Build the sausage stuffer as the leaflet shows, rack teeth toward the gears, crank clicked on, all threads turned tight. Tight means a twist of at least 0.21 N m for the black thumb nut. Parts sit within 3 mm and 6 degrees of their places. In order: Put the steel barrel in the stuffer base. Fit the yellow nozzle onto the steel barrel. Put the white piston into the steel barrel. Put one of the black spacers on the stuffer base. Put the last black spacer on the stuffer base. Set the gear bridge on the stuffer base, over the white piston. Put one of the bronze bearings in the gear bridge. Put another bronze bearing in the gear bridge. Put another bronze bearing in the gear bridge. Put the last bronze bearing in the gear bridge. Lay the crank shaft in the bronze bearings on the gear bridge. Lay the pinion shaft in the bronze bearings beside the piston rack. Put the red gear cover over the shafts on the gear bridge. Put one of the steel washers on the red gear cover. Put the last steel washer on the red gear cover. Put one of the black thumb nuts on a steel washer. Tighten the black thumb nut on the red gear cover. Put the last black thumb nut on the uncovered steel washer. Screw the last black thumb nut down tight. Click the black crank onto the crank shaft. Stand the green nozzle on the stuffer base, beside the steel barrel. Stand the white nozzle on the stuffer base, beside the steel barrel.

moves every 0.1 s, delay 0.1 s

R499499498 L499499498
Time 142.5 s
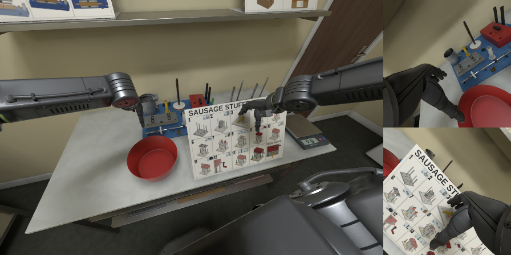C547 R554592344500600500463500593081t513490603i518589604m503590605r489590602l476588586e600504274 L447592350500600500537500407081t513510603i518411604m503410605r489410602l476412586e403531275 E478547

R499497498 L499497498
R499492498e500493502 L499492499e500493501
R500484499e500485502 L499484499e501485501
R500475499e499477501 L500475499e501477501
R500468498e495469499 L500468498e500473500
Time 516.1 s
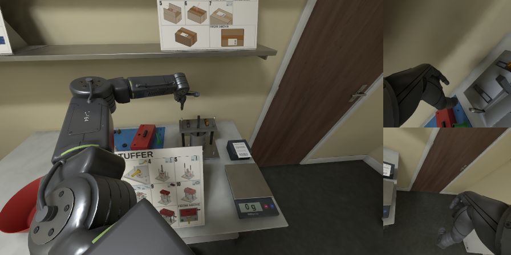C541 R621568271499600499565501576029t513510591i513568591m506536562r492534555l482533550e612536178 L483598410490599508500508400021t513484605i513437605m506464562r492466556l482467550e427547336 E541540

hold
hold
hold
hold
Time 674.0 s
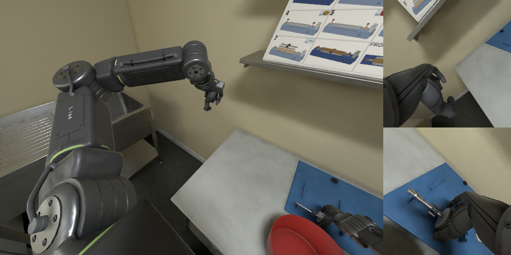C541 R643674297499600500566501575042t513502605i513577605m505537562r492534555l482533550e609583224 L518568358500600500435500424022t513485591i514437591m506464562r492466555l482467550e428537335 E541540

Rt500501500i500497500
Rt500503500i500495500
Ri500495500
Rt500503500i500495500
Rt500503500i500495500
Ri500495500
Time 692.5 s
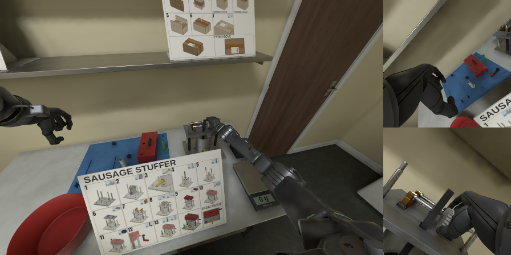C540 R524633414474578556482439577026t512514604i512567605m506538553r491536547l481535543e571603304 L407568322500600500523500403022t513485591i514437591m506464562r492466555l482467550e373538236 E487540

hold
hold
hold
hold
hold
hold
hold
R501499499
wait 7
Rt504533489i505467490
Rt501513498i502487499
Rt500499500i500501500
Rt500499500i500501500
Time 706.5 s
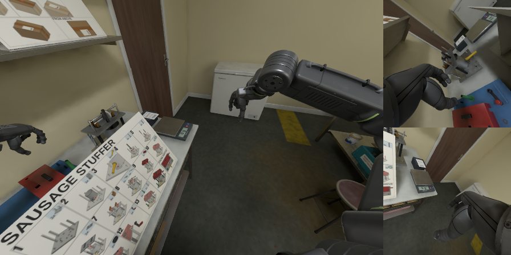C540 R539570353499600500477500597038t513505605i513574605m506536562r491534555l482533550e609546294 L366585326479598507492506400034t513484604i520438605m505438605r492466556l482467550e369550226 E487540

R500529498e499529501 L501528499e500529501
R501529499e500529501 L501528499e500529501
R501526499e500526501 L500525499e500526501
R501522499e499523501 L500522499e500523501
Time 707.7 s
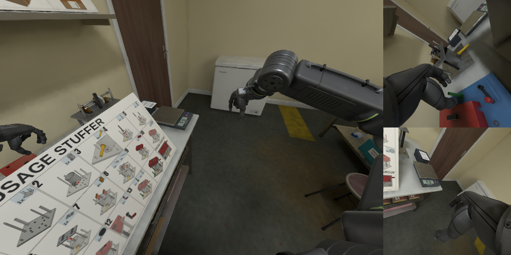C540 R539570353499600500477500597038t513505605i513574605m506536562r491534555l482533550e608546294 L366585327479598507492506400034t513484604i520438605m505438605r492466556l482467550e369550226 E487540

R501524499e499526501 L500523499e500526501
R501518499e498522501 L501518499e500523501
R500511499e499515501 L501511499
hold
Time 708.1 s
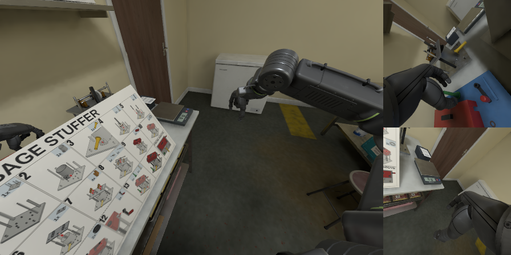C540 R539569353499600500477500597038t513505605i513574605m506536562r491534555l482533550e608545294 L366584327479598507492506400034t513484604i520438605m505438605r492466556l482467550e369550226 E487540

hold
hold
R501500499
E510498
R501500499 E534493
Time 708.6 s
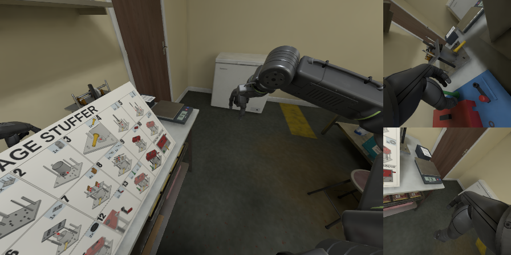C540 R539568353499600500477500597038t513505605i513574605m506536562r491534555l482533550e608545294 L366583327479598507492506400034t513484604i520438605m505438605r492466556l482467550e369549226 E487540

E567487
E599481
E619477
E622476
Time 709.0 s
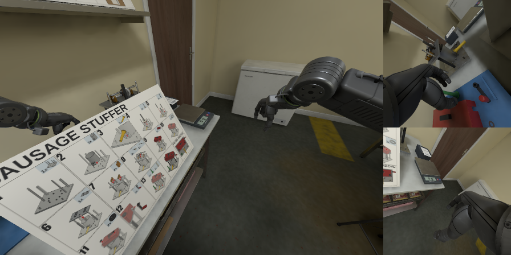C538 R565569341499600500499500600038t513505605i513574605m506536562r491534555l482533550e620546267 L391584353481598512470506405034t513484604i520438605m505438605r492466556l482467550e372550255 E499537

E606479
E575485
hold
hold
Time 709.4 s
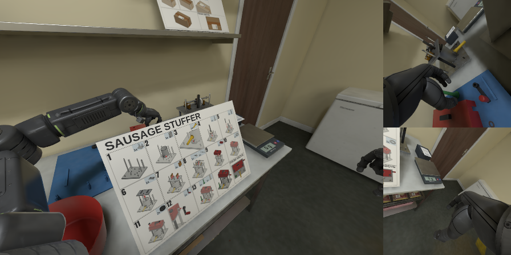C532 R608571298499600500545500589038t513505605i513574605m506536562r491534555l482533550e623548208 L458586388489598519430506429034t513484604i520438605m505438605r492466556l482467550e397552309 E526532

hold
hold
hold
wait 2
L493503508502502501500
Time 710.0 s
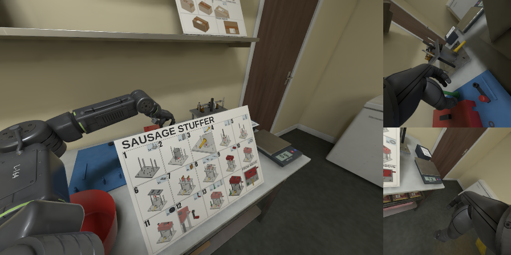C531 R612571291499600500550500587038t513505605i513574605m506536562r491534555l482533550e622548200 L468586390490598520426506433034t513484604i520438605m505438605r492466556l482467550e402552315 E530531

L485508517503505502500
L476515530505509504500
L470519538506511505500
L466521543508512505500
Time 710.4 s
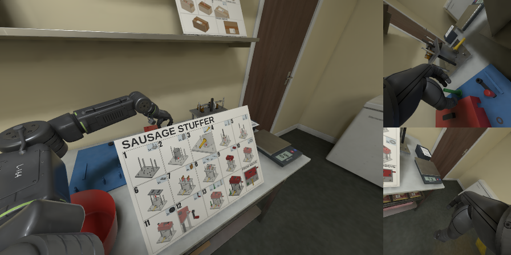C531 R612571291499600501550500587038t513505605i513574605m506536562r491534555l482533550e622548200 L463589397489597523422506438034t513484604i520438605m505438605r492466556l482467550e402553315 E530531

L464522545509513505500
L463522546509513505500
L464522546509513506500
L468520541508511505500
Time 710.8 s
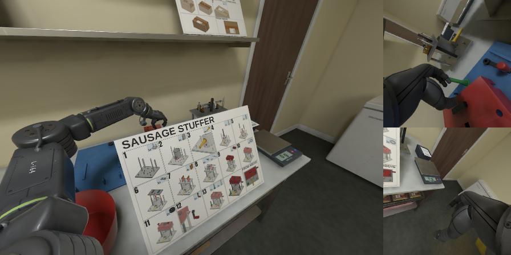C531 R612571291499600501550500587038t513505605i513574605m506536562r491534555l482533550e622548200 L452597412488594533413506451034t513484604i520438605m505438605r492466556l482467550e406555319 E530531

L473517534507509504500
L483511521505506503500
L491505510
hold
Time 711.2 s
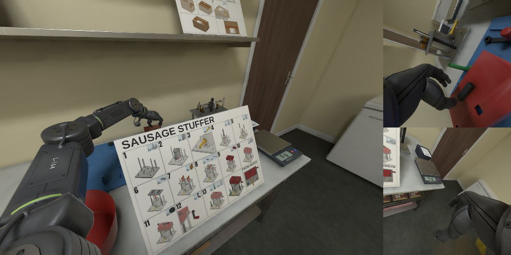C532 R612571291499600500550500587038t513505605i513574605m506536562r491534555l482533550e622548200 L444602422488591540409505460034t513484604i520438605m505438605r492466556l482467550e414558324 E530531

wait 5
L501498499
hold
hold
hold
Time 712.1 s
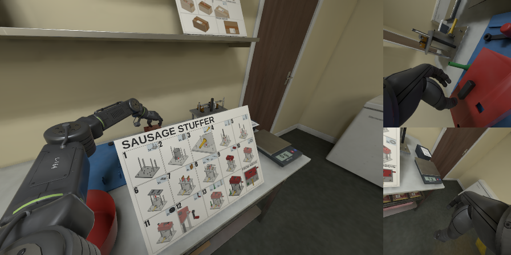C532 R612571291499600500550500587038t513505605i513574605m506536562r491534555l482533550e622548200 L444602423487590541408505460034t513484604i520438605m505438605r492466556l482467550e415558325 E530531

L500499499
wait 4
L500512497
L501525496
L500532496e501510502
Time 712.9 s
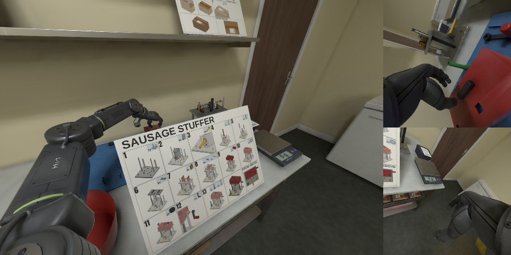C531 R612571291499600500550500587038t513505605i513574605m506536562r491534555l482533550e622548200 L444604423487590541408505460034t513484604i520438605m505438605r492466556l482467550e415559325 E530531

L500530497e503508503
L500520498
hold
hold
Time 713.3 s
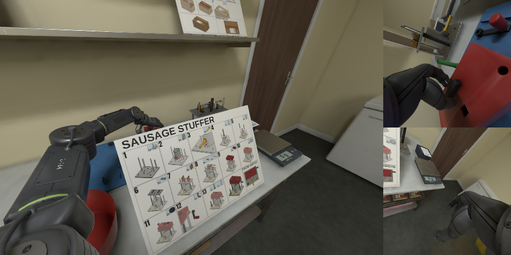C532 R612571291499600500550500587038t513505605i513574605m506536562r491534555l482533550e622548200 L444613422487591541408505460034t513484604i520438605m505438605r492466556l482467550e415561325 E530531

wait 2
L500499499t500498500i500503500m500503500
Lt500495500i500505500m500505500
Li500505500m500505500
Lt500496500i500505500m500505500
